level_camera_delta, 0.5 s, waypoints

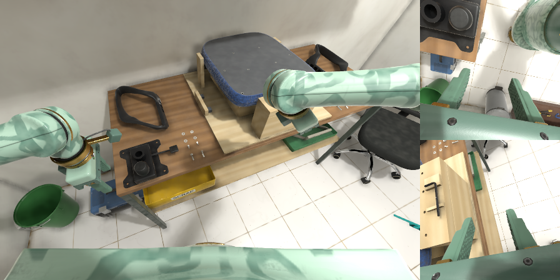R 268 382 340, 56 77 31, 32 14 -94, 47. L -287 450 193, 1 100 1, 37 0 -93, 57. Base. Head 0 54. Camera 1447, 0 81 58, 100 0 0

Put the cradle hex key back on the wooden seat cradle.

R522522438466476532505 L500500500500500500500
